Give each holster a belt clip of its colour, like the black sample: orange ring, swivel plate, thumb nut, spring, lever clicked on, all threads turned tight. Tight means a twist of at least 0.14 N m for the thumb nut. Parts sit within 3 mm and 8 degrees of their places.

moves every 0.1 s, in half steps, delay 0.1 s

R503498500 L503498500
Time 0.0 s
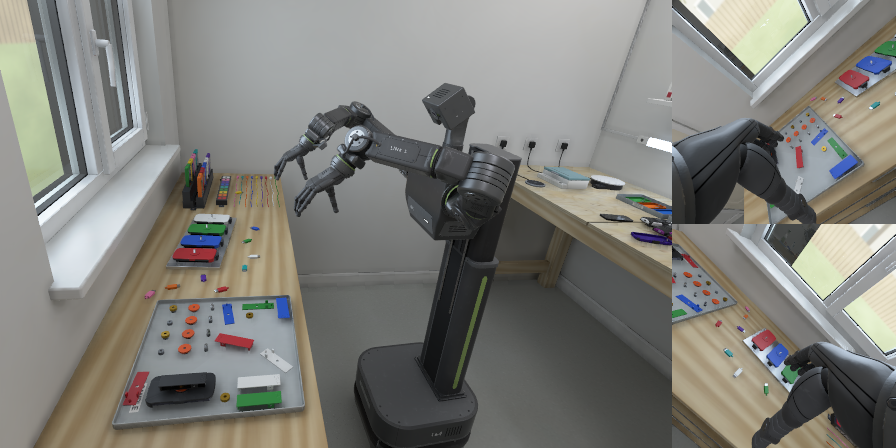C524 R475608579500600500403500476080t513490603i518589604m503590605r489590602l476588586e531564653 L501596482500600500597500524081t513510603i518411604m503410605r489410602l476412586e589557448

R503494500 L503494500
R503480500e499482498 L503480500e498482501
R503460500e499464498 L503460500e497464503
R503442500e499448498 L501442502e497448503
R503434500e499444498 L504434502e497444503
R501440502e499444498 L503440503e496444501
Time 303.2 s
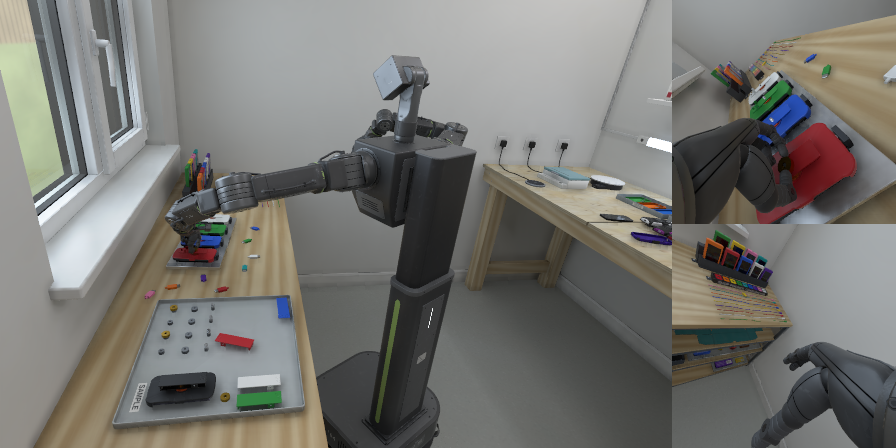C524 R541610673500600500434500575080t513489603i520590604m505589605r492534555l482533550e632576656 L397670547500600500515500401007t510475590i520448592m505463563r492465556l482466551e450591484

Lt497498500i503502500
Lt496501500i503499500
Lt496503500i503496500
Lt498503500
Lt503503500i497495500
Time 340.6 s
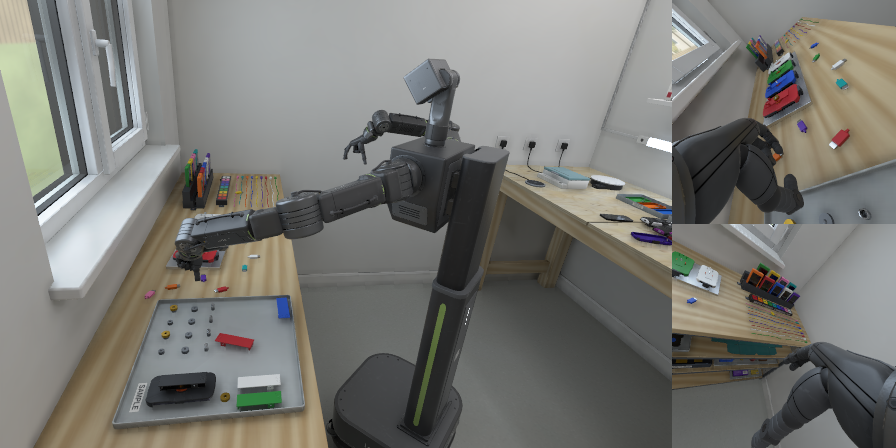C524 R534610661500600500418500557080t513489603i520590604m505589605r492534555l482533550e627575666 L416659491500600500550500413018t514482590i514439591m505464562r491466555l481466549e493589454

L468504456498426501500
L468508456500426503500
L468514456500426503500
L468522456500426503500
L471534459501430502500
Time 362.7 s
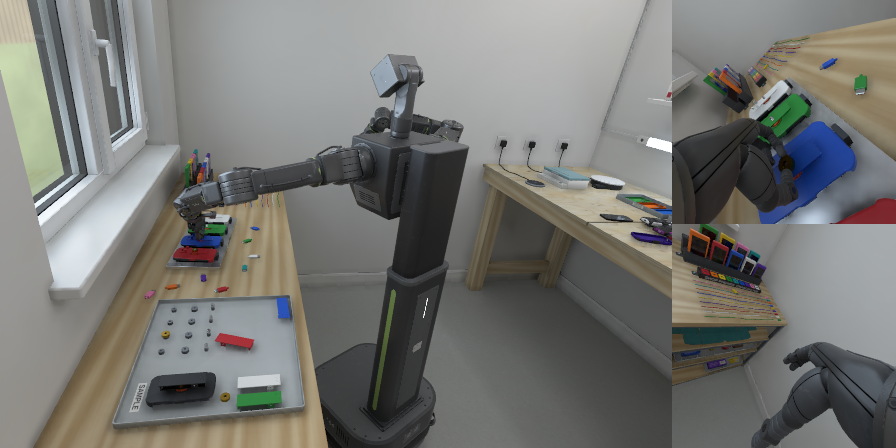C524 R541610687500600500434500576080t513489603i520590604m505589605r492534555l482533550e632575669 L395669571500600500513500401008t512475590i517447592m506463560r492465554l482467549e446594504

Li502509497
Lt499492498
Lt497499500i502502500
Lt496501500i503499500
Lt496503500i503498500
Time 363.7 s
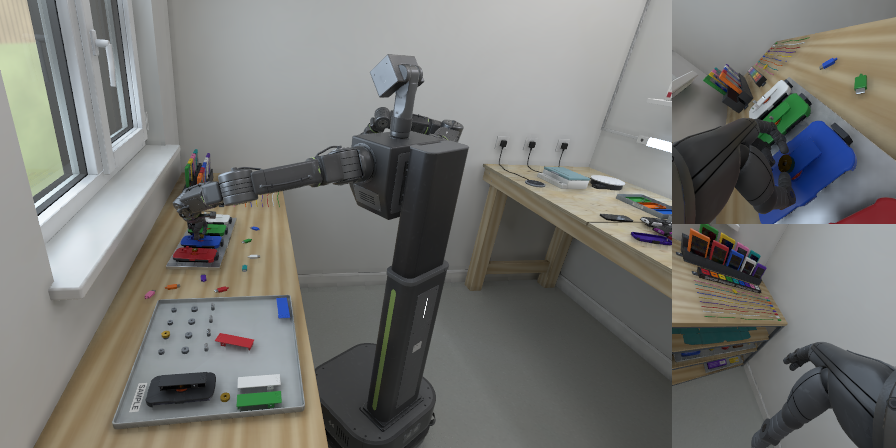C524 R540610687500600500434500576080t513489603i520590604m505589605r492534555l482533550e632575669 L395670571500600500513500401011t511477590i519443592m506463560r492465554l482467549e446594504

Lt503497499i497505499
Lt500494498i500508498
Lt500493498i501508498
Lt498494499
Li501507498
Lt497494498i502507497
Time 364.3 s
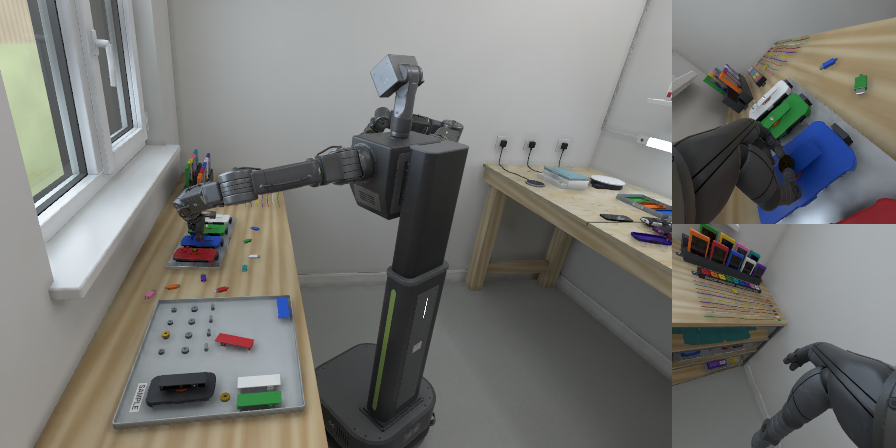C524 R540610687500600500434500576080t513489603i520590604m505589605r492534555l482533550e632575669 L395669571500600500513500401008t515475590i515447592m506463560r492465554l482467549e446594504

Lt497494498i503507497
Lt496493498i504508497
Lt496492498i504508497
Lt497492498i503508497
Lt499492498i501508497
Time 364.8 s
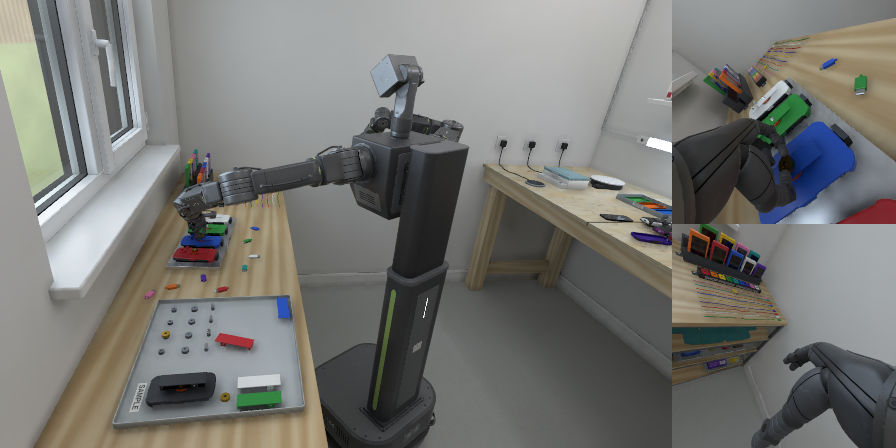C524 R541610687500600500434500576080t513489603i520590604m505589605r492534555l482533550e631575669 L395669571500600500513500401006t509474590i520448592m506463560r492465554l482467549e446594504

Lt500493498
Lt497500500i502500500
Lt496503500i503497500
Lt498503500i502497500
Lt503504500i498496500
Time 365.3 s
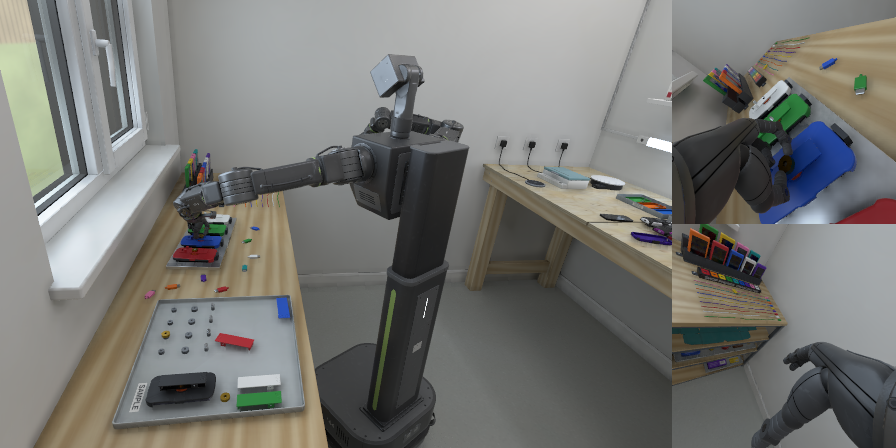C524 R541610687500600500434500576080t513489603i520590604m505589605r492534555l482533550e631575669 L395669571500600500513500401004t504473590i525449592m506463560r492465554l482467549e446594504

Lt508504500i492495500
Lt511503500i489496500
Lt509501500i492499500
Lt505498499i496503499
Lt502495499i500507498
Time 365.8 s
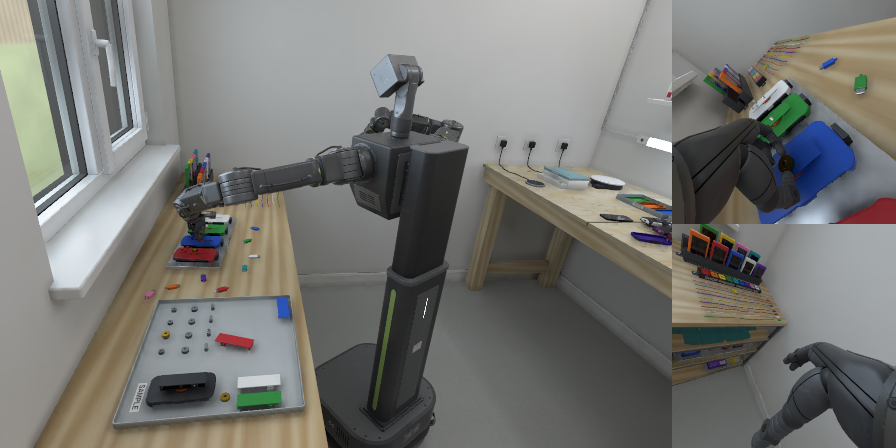C524 R540610687500600500434500576080t513489603i520590604m505589605r492534555l482533550e632575669 L395670571500600500513500401012t514478590i515443592m506463560r492465554l482467549e446594504

Lt500493499i501509498
Lt498494499
hold
Lt498494498i502506497
Lt497494498i503507497
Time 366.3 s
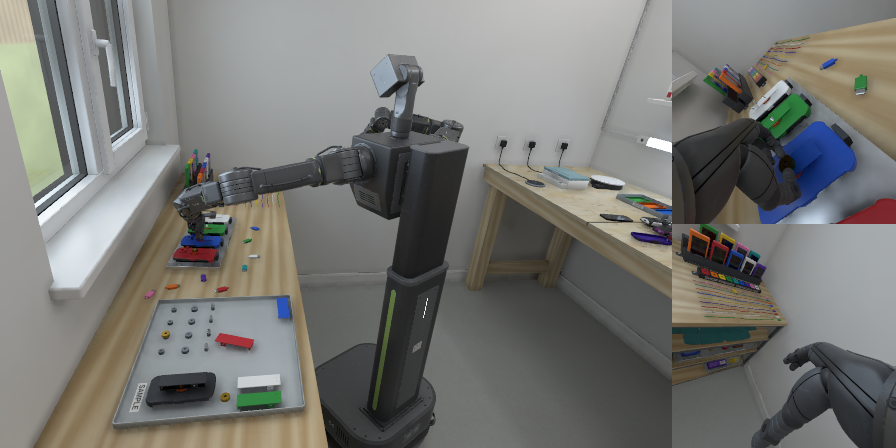C524 R541610687500600500434500576080t513489603i520590604m505589605r492534555l482533550e632575669 L395669571500600500513500401008t514475590i515447592m506463560r492465554l482467549e446594504

Lt497493498i504507497
Lt496493498
Lt497492498i502508497
Lt498492498i501508497
hold
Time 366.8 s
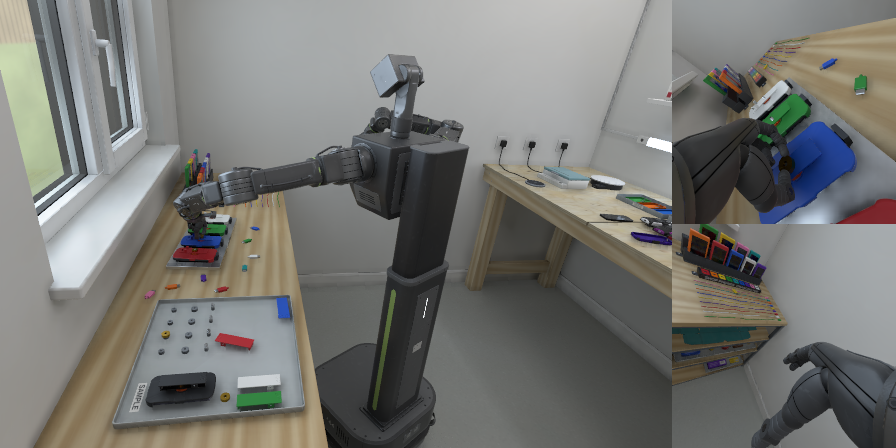C524 R541610687500600500434500576080t513489603i520590604m505589605r492534555l482533550e631575669 L395669571500600500513500401006t509474590i521448592m506463560r492465554l482467549e446594504

Lt497499500i502501500
Lt496502500i503498500
Lt496503500i503497500
Lt501503500i500496500
Lt506503500i494495500
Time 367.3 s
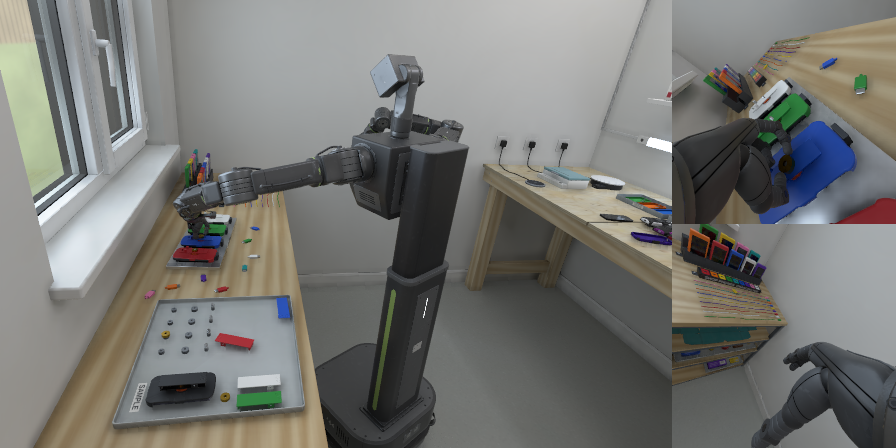C524 R540610687500600500434500576080t513489603i520590604m505589605r492534555l482533550e631575669 L395670571500600500513500401006t503474590i525448592m506463560r492465554l482467549e446594504

Lt511503500i490496500
Lt511503500i491498500
Lt507500499i495501499
Lt503496499i499505499
Lt500493498i500509498
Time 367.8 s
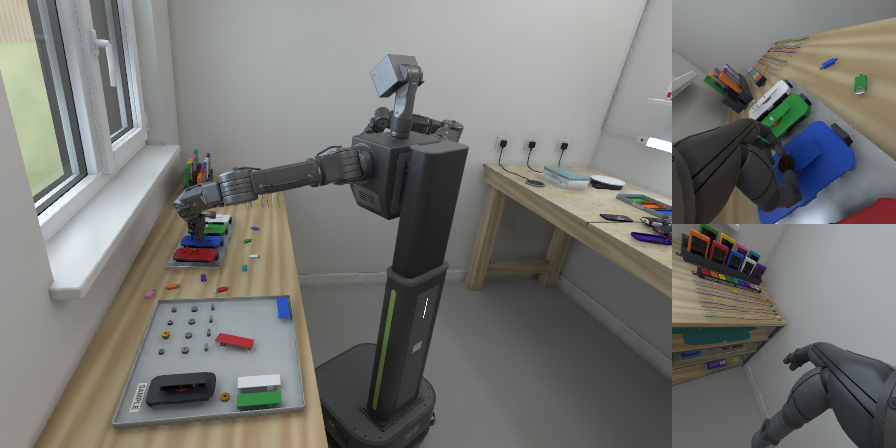C524 R540610687500600500434500576080t513489603i520590604m505589605r492534555l482533550e632575669 L395670571500600500513500401012t516478590i515443592m506463560r492465554l482467549e446594504

Lt499494499i501508498
Lt498494499
L502500499t498494498
Lt497494498i502506498
Lt496494498i503507498
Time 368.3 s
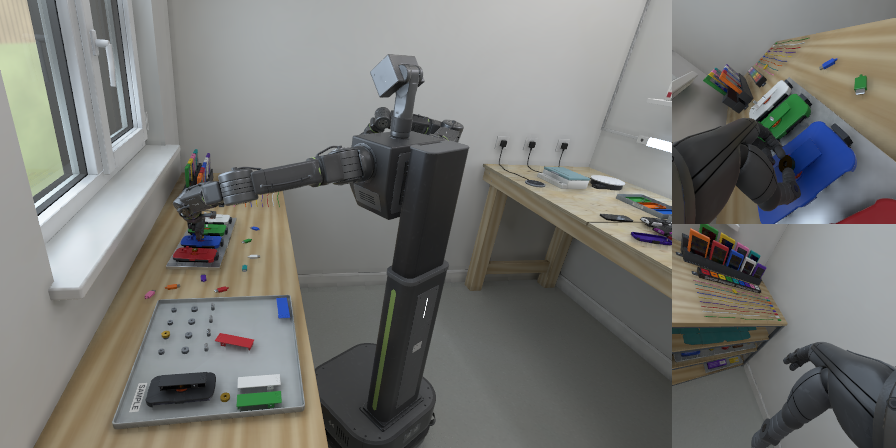C524 R541610687500600500434500576080t513489603i520590604m505589605r492534555l482533550e632575669 L395669571500600500513500401007t515475590i515447592m506463560r492465554l482467549e446594504

Lt496493498i504507498
Lt496493498
Lt497492498i502508497
hold
Lt497498500i502502500
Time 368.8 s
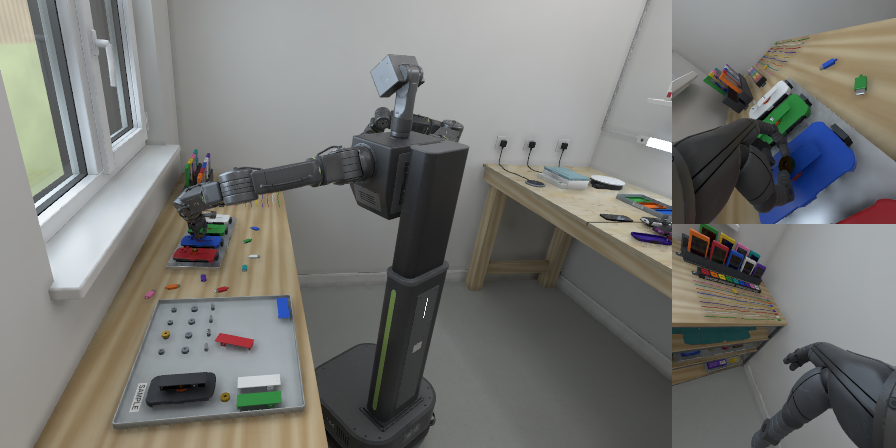C524 R541610687500600500434500576080t513489603i520590604m505589605r492534555l482533550e631575669 L395669571500600500513500401005t508473590i521449592m506463560r492465554l482467549e446594504

Lt497501500i503500500
Lt496503500i503497500
Lt498503500i501497500
Lt504503500i496495500
Lt509503500i491495500
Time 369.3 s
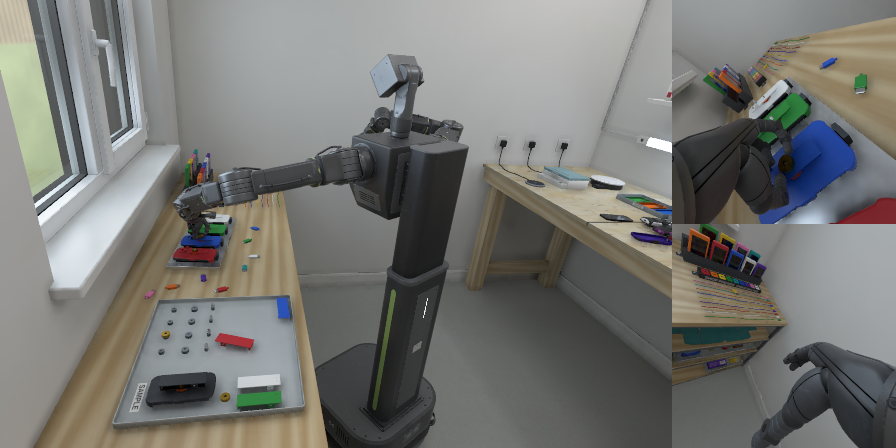C524 R540610687500600500434500576080t513489603i520590604m505589605r492534555l482533550e631575669 L395670571500600500513500401007t503475590i526448592m506463560r492465554l482467549e446594505

Lt512503500i490496500
Lt508501499i493500499
Lt504498499i497504499
Lt501494498i500508498
Lt500493498i501509498
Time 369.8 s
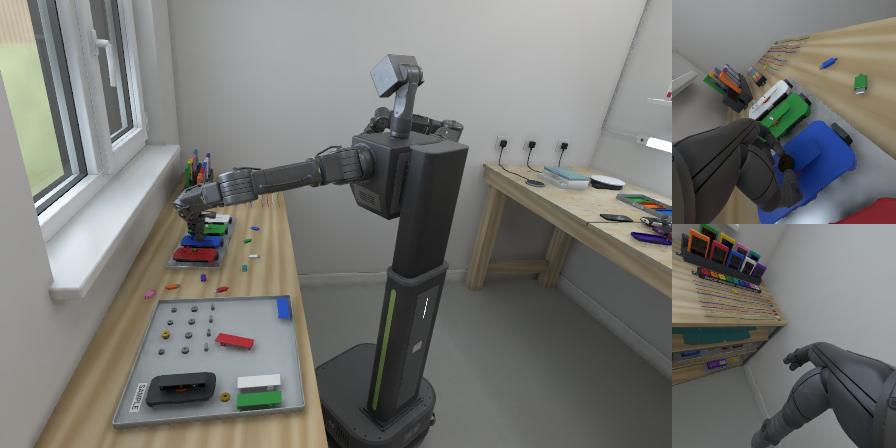C524 R540610687500600500434500576080t513489603i520590604m505589605r492534555l482533550e632575669 L395670571500600500513500401011t515477590i514444592m506463560r492465554l482467549e446594504

Lt499494499
Lt498494499i501506498
Lt497494499i502506498
Lt497494498i503507497
Lt497493498i504507497
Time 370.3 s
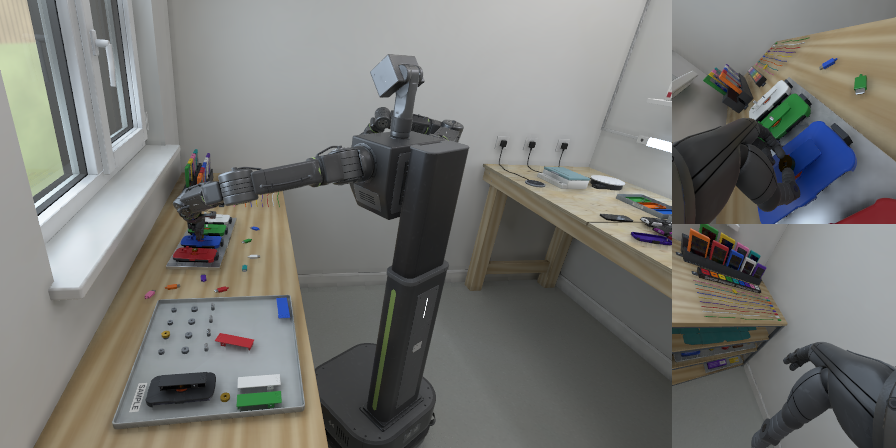C524 R541610687500600500435500576080t513489603i520590604m505589605r492534555l482533550e632575669 L395669571500600500513500401007t514475590i515447592m506463560r492465554l482467549e446594504

Lt496493498
Lt497493498i502508497
Lt498492498i501508497
Lt499492498
Lt496499500i502501500
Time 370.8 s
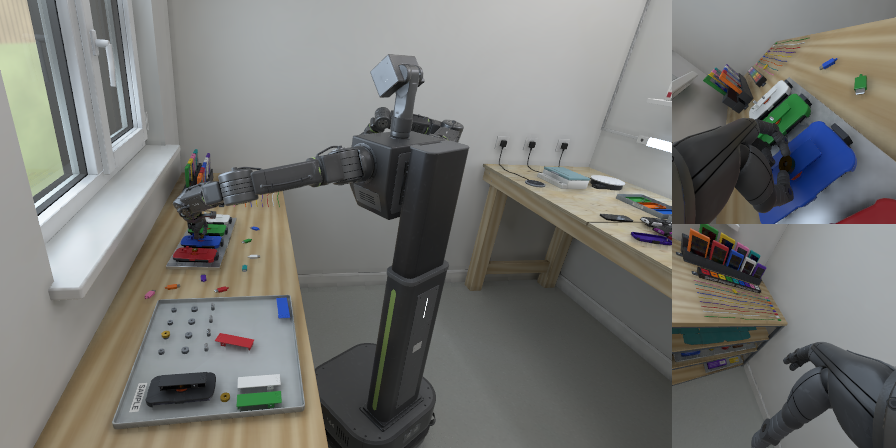C524 R541610687500600500434500576080t513489603i520590604m505589605r492534555l482533550e631575669 L395669571500600500513500401005t507473590i522449592m506463560r492465554l482467549e446594504

Lt496502500i503498500
Lt497503500i503497500
Lt502504500i499496500
Lt507504500i493495500
Lt511503500i489496500
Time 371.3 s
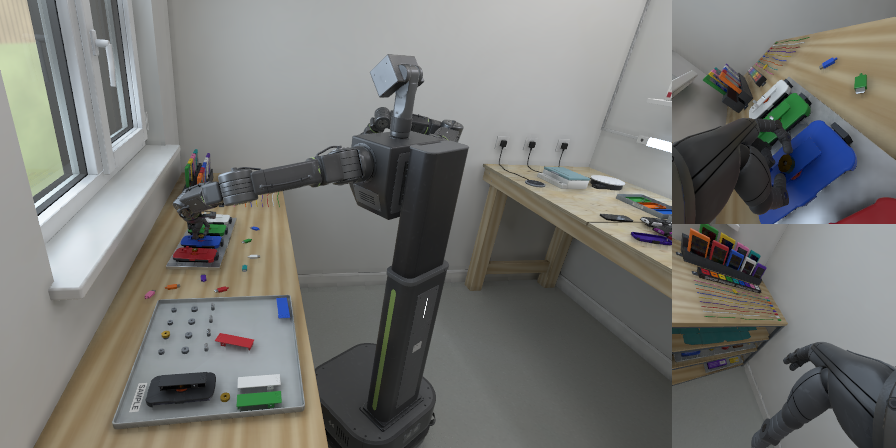C524 R540610687500600500434500576080t513489603i520590604m505589605r492534555l482533550e631575669 L395670571500600500513500401007t504475590i525447592m506463560r492465554l482467549e446594505

Lt510502500i492499500
Lt506499499i496502499
Lt502496499i499506499
Lt500493498i500508498
Lt499494499i501507498
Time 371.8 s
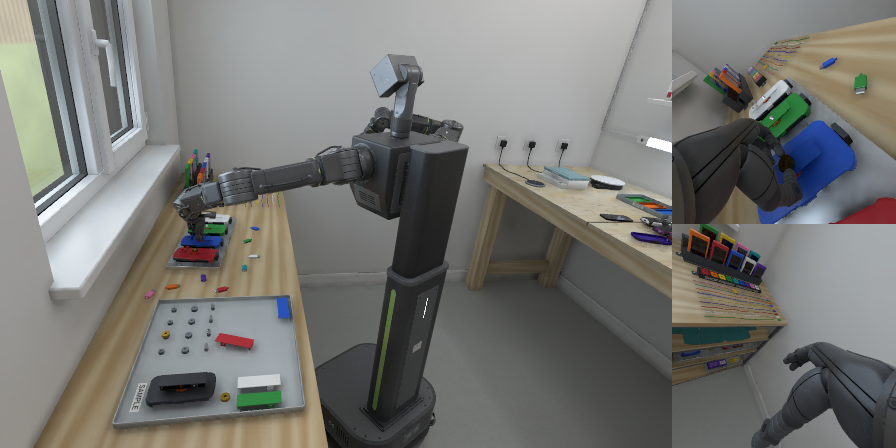C524 R540610687500600500434500576080t513489603i520590604m505589605r492534555l482533550e632575669 L395670571500600500513500401009t516476590i515446592m506463560r492465554l482467549e446594504

Lt498494499i501506498
Li502506498
Lt497494498
Lt496494497i503507497
Li503507497
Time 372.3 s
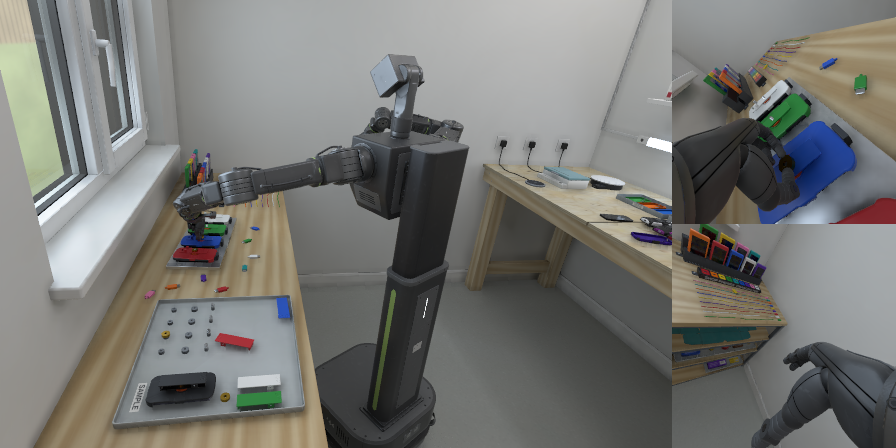C524 R541610687500600500434500576080t513489603i520590604m505589605r492534555l482533550e632575669 L395669571500600500513500401007t514474591i516447592m506463560r492465554l482467549e446594504

Lt496493498i503508497
Lt497492498i502508497
hold
Lt497498500i502502500
Lt496501500i503499500
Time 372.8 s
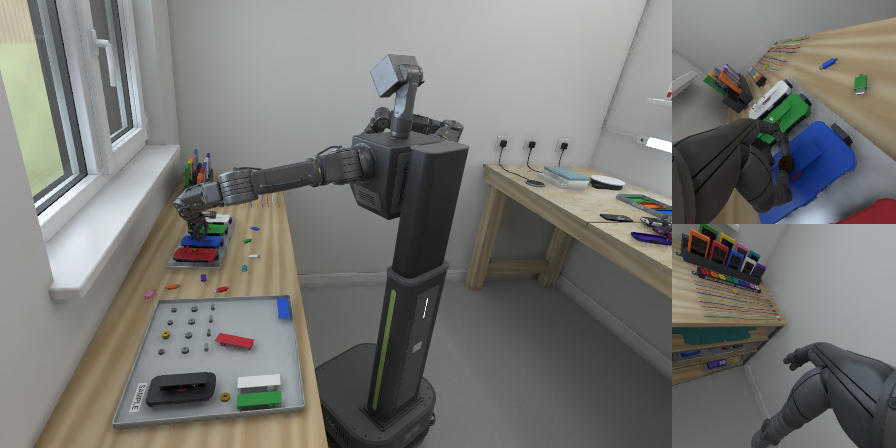C524 R541610687500600500434500576080t513489603i520590604m505589605r492534555l482533550e631575669 L395669571500600500513500401004t507473590i523449592m506463560r492465554l482467549e446594504

Lt496503500i503498500
Lt500503500i501497500
Lt505504500i495495500
Lt510503500i491495500
Lt511503500i490497500
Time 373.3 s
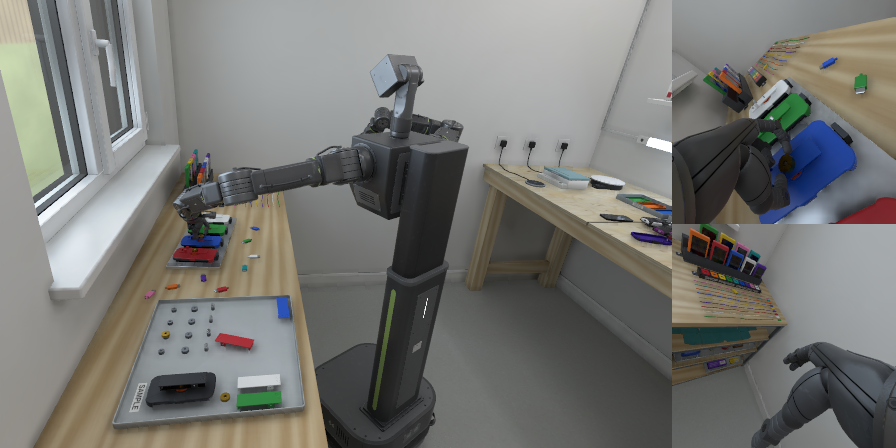C524 R540610687500600500434500576080t513489603i520590604m505589605r492534555l482533550e632575669 L395670571500600500513500401009t505475590i524446592m506463560r492465554l482467549e446594504

Lt508500499i494501499
Lt503497499i498505499
Lt501494499i501508498
Lt500493499i501508498
Lt499494499
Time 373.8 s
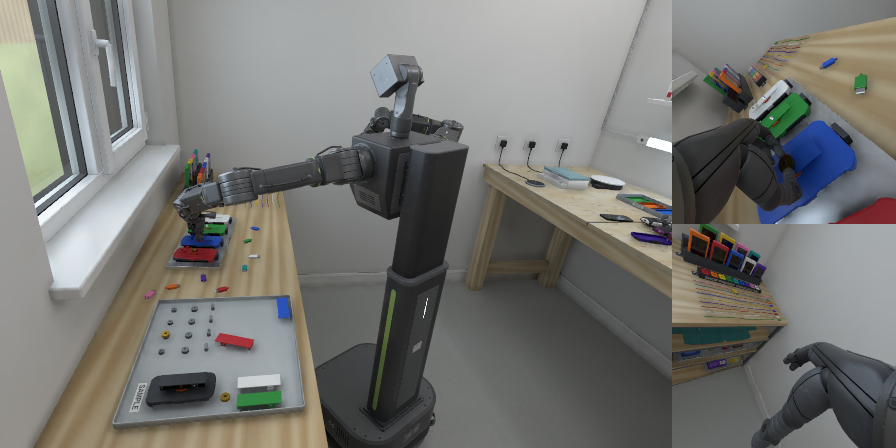C524 R540610687500600500434500576080t513489603i520590604m505589605r492534555l482533550e632575669 L395670571500600500513500401008t516475589i515447591m506463560r492465554l482467549e446594504

Lt498494498i501506498
Lt497494498i502506498
Lt496494498i503507498
Lt496493498i504507498
Lt496493498
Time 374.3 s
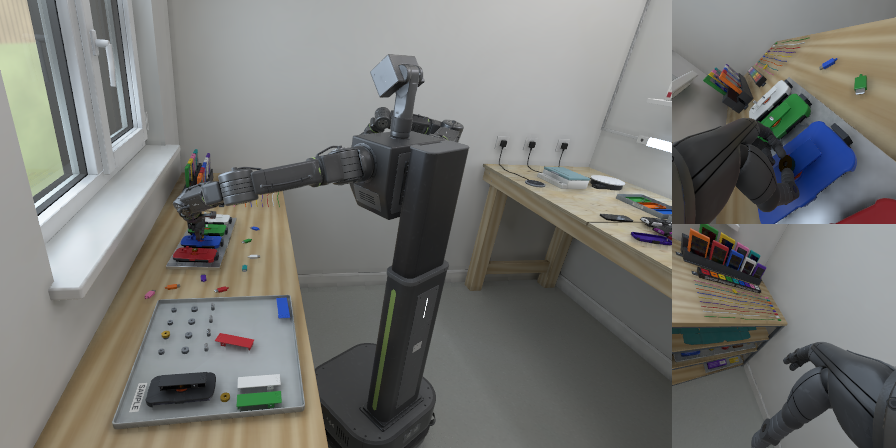C524 R541610687500600500434500576080t513489603i520590604m505589605r492534555l482533550e632575669 L395669571500600500513500401007t513475590i516447592m506463560r492465554l482467549e446594504

Lt497492498i502508497
Lt498492498i501508497
hold
Lt497500500i502500500
Lt496503500i503497500
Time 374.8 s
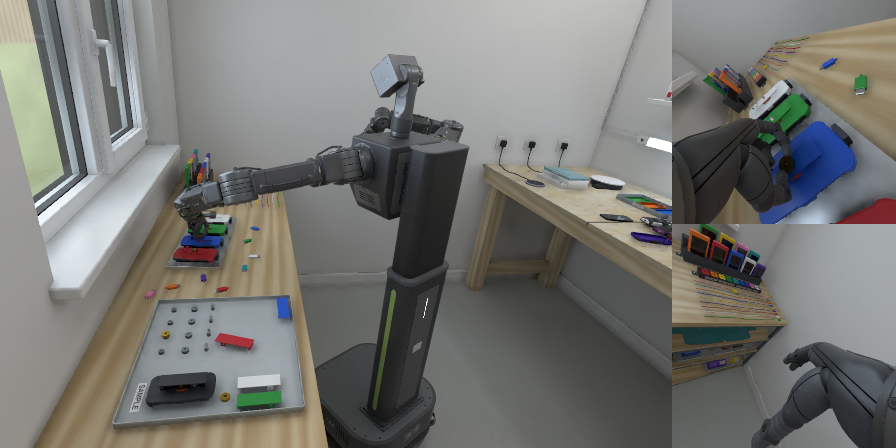C524 R541610687500600500434500576080t513489603i520590604m505589605r492534555l482533550e631575669 L395669571500600500513500401003t506472590i524450592m506463560r492465554l482467549e446594504

Lt497503500i502496500
Lt503504500i498495500
Lt508503500i492495500
Lt511503500i489497500
Lt509501499
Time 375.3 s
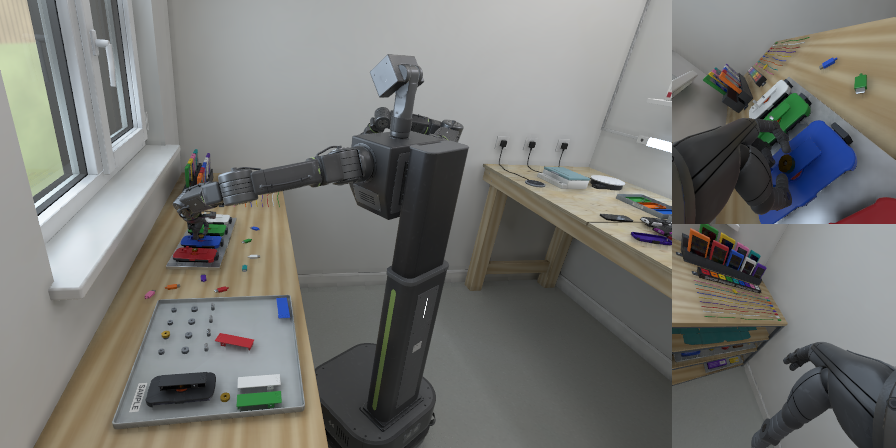C524 R540610687500600500434500576080t513489603i520590604m505589605r492534555l482533550e632575669 L395670571500600500513500401010t507476590i522444592m506463560r492465554l482467549e446594504

Lt505498499i496503499
Lt502495499i500507498
Lt500493499i501509498
Lt499494499i501507498
Lt498495499
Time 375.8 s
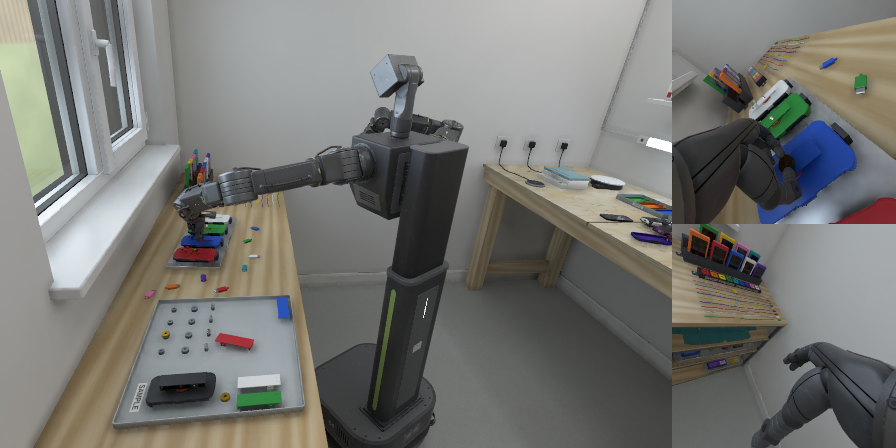C524 R540610687500600500434500576080t513489603i520590604m505589605r492534555l482533550e632575669 L395670571500600500513500401008t516475590i515447592m506463560r492465554l482467549e446594504

Li502506498
Lt497494498i503507497
Lt496494498i503507497
Lt496493498i503507497
Lt497493498i503508497
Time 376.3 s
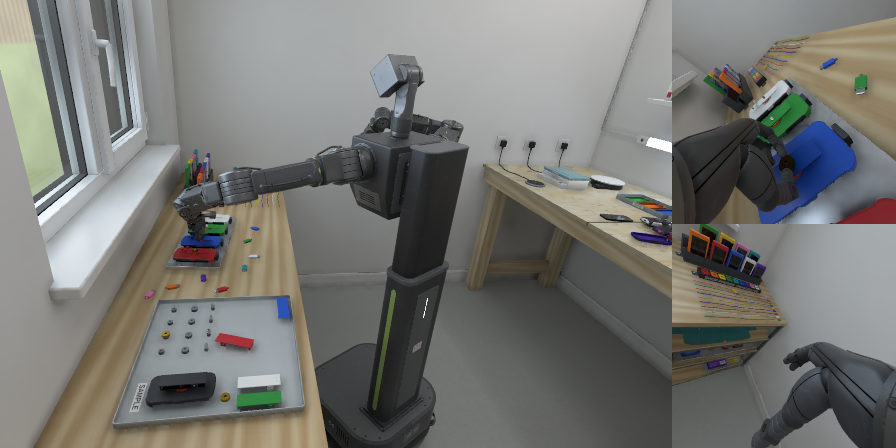C524 R541610687500600500434500576080t513489603i520590604m505589605r492534555l482533550e632575669 L395669571500600500513500401007t512474590i517447592m506463560r492465554l482467549e446594504

Lt497492498
Li500508497
Lt497499500i502502500
Lt496502500i503499500
Li503497500
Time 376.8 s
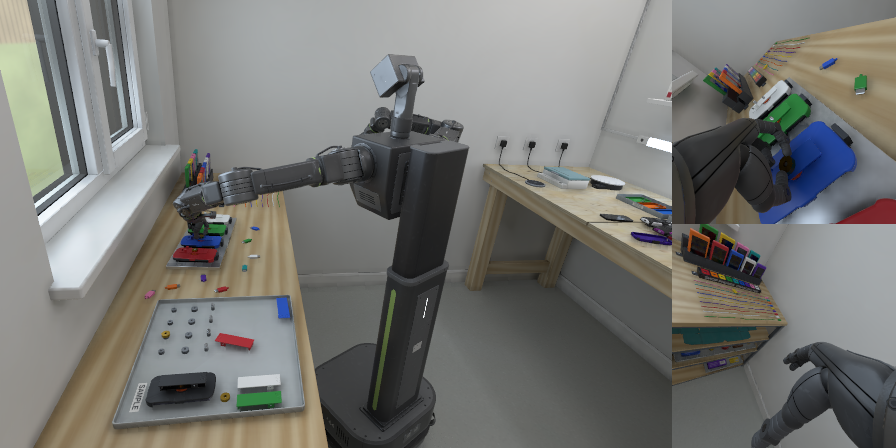C524 R541610687500600500434500576080t513489603i520590604m505589605r492534555l482533550e631575669 L395669571500600500513500401004t506472590i523450592m506463560r492465554l482467549e446594504

Lt500503500i499496500
Lt506503500i494495500
Lt511503500i490496500
Lt511503500i491497500
Lt507500499i495501499
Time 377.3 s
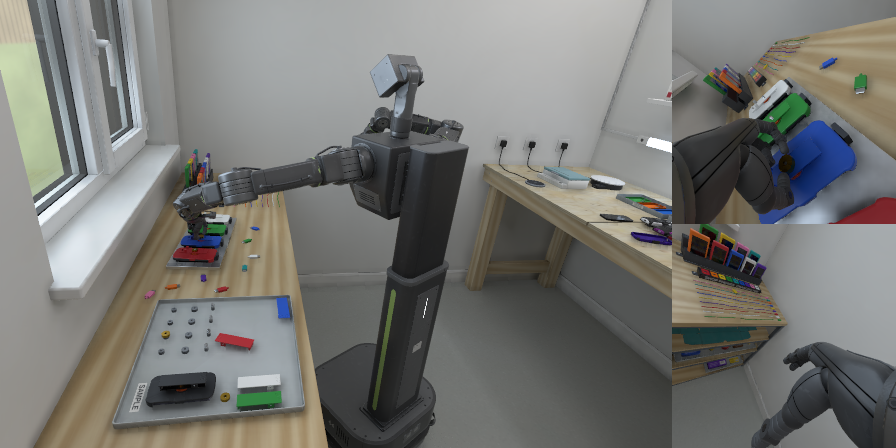C524 R540610687500600500434500576080t513489603i520590604m505589605r492534555l482533550e632575669 L395670571500600500513500401011t509476590i520444592m506463560r492465554l482467549e446594504

Lt503496499i499505499
Lt500493498i501509498
Lt498494499i501508498
hold
Lt497494499i501506498
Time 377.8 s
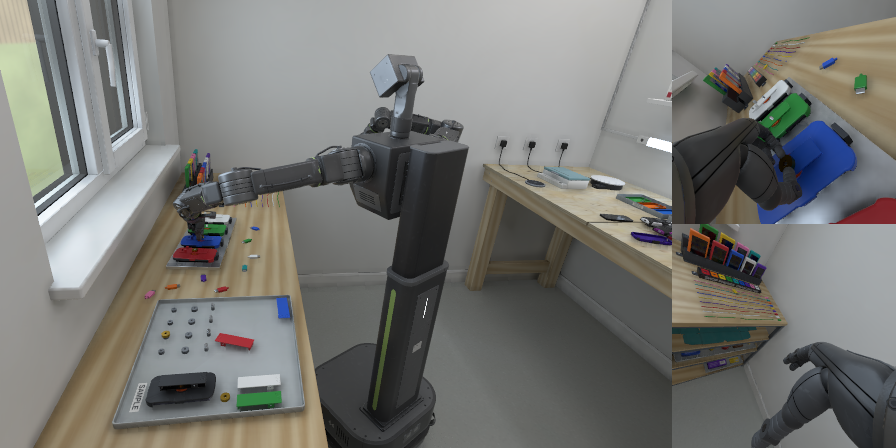C524 R540610687500600500434500576080t513489603i520590604m505589605r492534555l482533550e632575669 L395670571500600500513500401008t516475590i515447592m506463560r492465554l482467549e446594504

Lt497494498i502506498
Lt496494498i503507498
Li504507497
Lt496493498i503508497
Lt497492498i502508497
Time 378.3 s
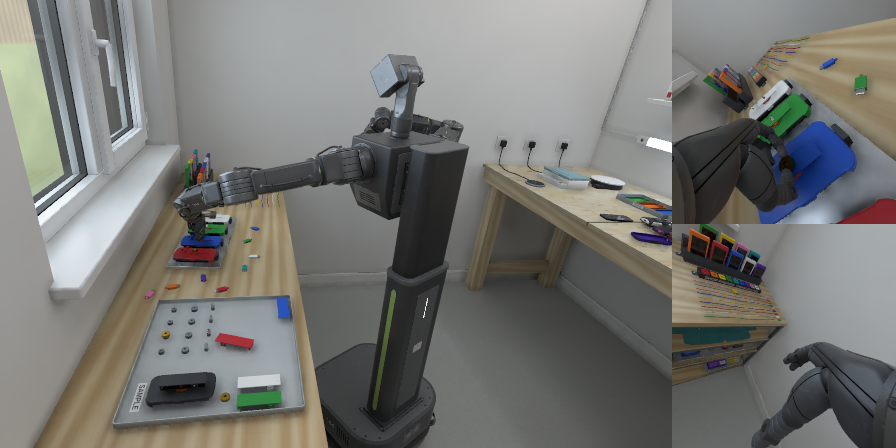C524 R541610687500600500434500576080t513489603i520590604m505589605r492534555l482533550e631575669 L395669571500600500513500401007t512474590i518447593m506463560r492465554l482467549e446594504

Lt498492498
Lt497498499i502503499
Lt496501499i503500499
Lt495502500i503498500
Lt498503500i501496500
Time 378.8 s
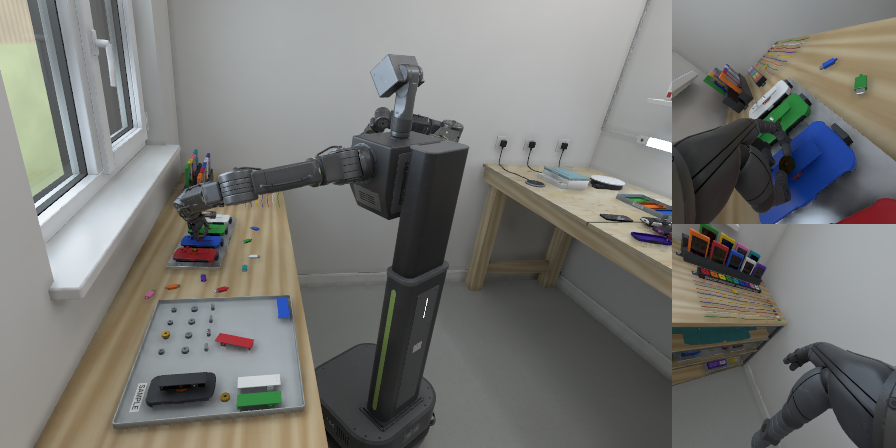C524 R540610687500600500434500576080t513489603i520590604m505589605r492534555l482533550e631575669 L395670571500600500513500401004t505472590i524450592m506463560r492465554l482467549e446594505

Lt504503500i496495500
Lt510504500i492495500
Lt512503500i490497500
Lt508501500i493500500
Lt504497499i497504499
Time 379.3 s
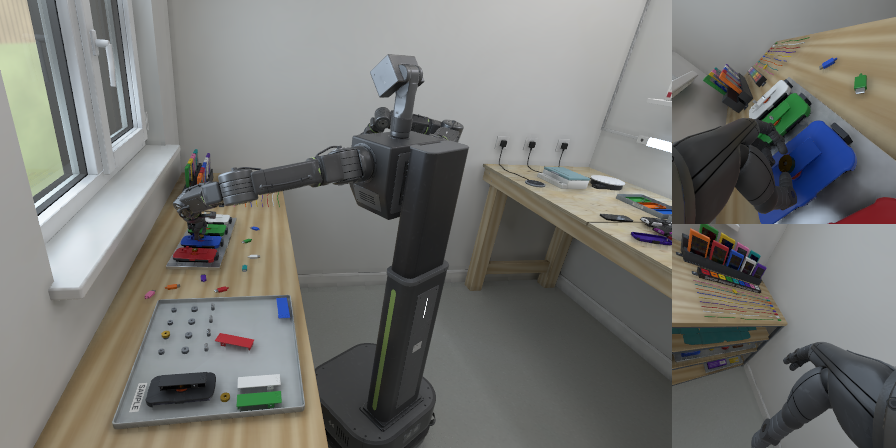C524 R540610687500600500434500576080t513489603i520590604m505589605r492534555l482533550e632575669 L395670571500600500513500401012t512477590i518443592m506463560r492465554l482467549e446594504

Lt501494499i500508499
Lt500493498i501508498
Lt499494499i501507498
Lt498494499
Lt497494498i502506497
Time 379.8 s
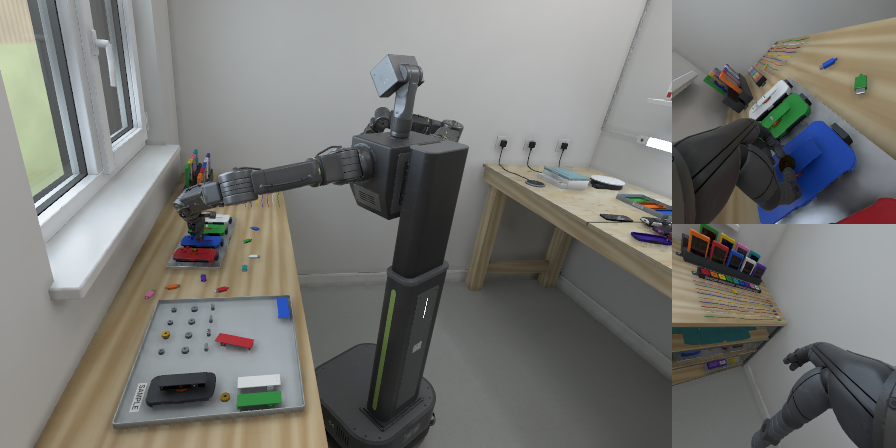C524 R540610687500600500434500576080t513489603i520590604m505589605r492534555l482533550e632575669 L395670571500600500513500401008t515475590i515447592m506463560r492465554l482467549e446594504

Lt497494498i503507498
Lt496494498i503507498
Lt496493498i503507497
Lt497492498i503508497
Lt497492498
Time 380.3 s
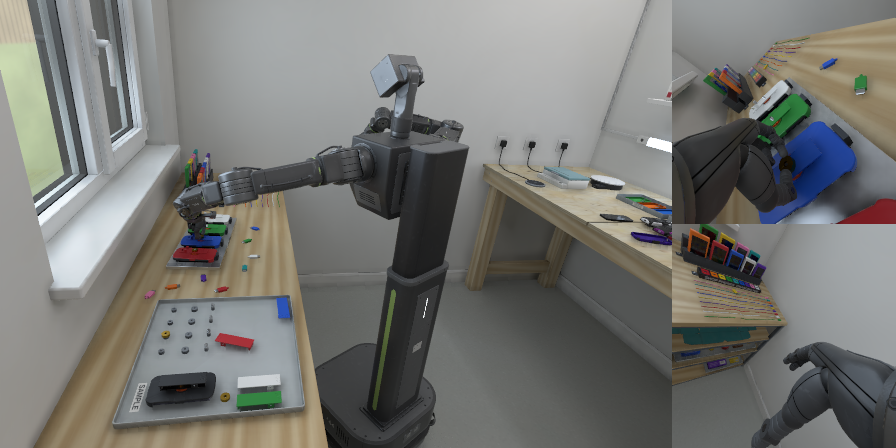C524 R541610687500600500434500576080t513489603i520590604m505589605r492534555l482533550e631575669 L395669571500600500513500401006t510474590i519448593m506463560r492465554l482467549e446594504

Li500508497
Lt497500500i502501500
Lt496502500i503498500
Lt497503500i503497500
L502500499t502504500i499495500
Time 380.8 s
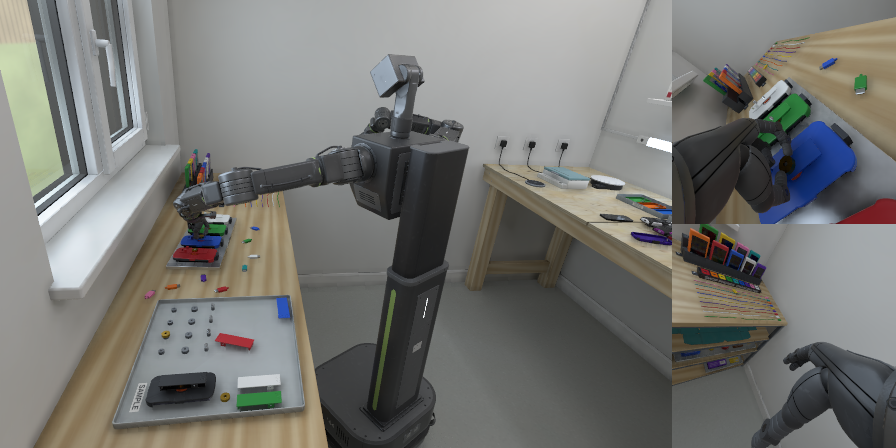C524 R541610687500600500434500576080t513489603i520590604m505589605r492534555l482533550e631575669 L395670571500600500513500401004t504473590i525449592m506463560r492465554l482467549e446594505

Lt507504500i493495500
Lt511503500i489496500
Lt510501499
Lt506499499i496502499
Lt502496499i499506499
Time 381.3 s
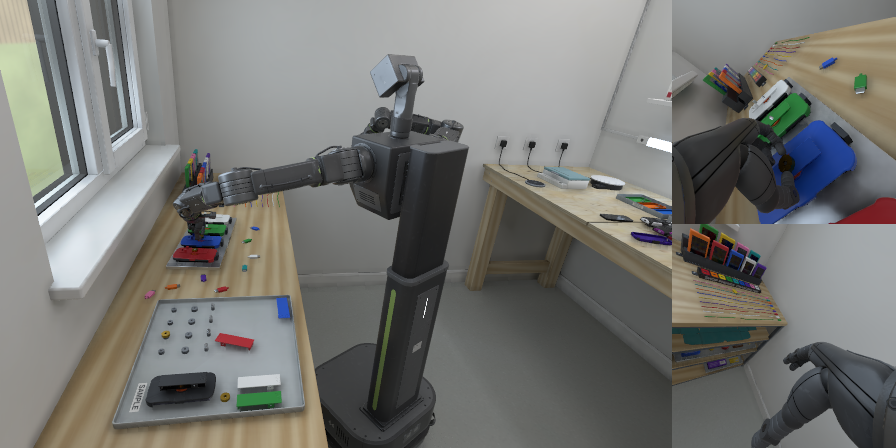C524 R540610687500600500434500576080t513489603i520590604m505589605r492534555l482533550e632575669 L395670571500600500513500401012t514478590i516443592m506463560r492465554l482467549e446594505

Lt500493499i500509498
Lt499494499i501507498
Lt498494499i501506498
hold
Lt497494498i503507497
